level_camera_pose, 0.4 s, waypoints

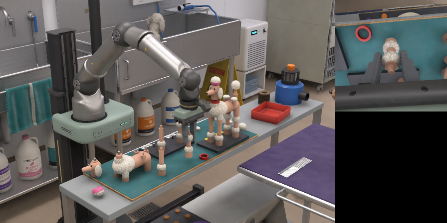R 70 760 1637, 0 100 0, -70 0 -72, 29. Base. Camera 867, 0 37 93, 100 1 0
R517690659500600500430500428029 B500500500

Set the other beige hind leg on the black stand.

R500669685500600500430500428018
